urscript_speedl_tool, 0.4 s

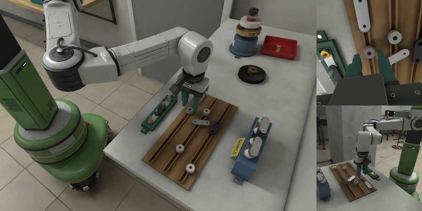R 89 536 504, 0 100 0, 83 0 -56, 33. Base. Camera 593, -4 73 68, 100 5 0

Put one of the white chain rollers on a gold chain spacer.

speedl(in_tool([0.000, -0.001, 0.003, 0.00, 0.00, 0.00]), a=5)
rq_move(166)
set_base([0.000, 0.000, 0.000])
